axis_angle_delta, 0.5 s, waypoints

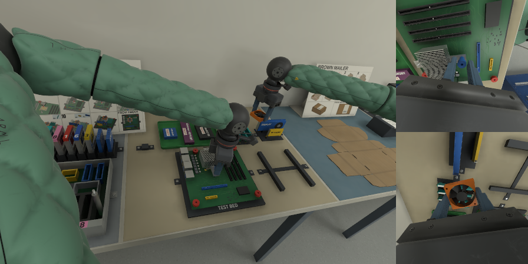R 812 -250 933, 0 0 -100, -94 -35 0, 59. L 589 12 878, 0 0 -100, -93 36 0, 26. Base. Camera 208 247 1380, 72 -27 -64, -23 -96 14

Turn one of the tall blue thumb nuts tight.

right position: 0.0 0.0 0.0; rotation: 0.99 0.14 0.04 0.1; gripper: 5.3
left position: 0.0 0.0 0.0; rotation: 0.01 0.11 -0.99 2.6; gripper: 1.5
